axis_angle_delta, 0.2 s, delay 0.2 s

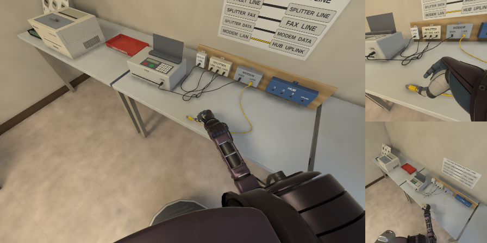R 516 -242 55, 58 43 -69, 59 -81 0, 15, tips 13 20 104, 13 58 105, 5 36 62, -8 34 55, -18 33 50. Base. Head -19 55. Camera 118 -25 656, 54 -18 -82, -32 -95 0

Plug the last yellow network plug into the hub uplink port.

position: 2.1 1.6 -2.1; gripper: 1.5; thumb: 0.0 0.0 0.0; index: 0.0 0.1 0.0; middle: 0.0 0.0 0.0; ring: 0.0 0.0 -0.1; little: -0.1 0.0 0.0
base: 0.0 0.0 0.0
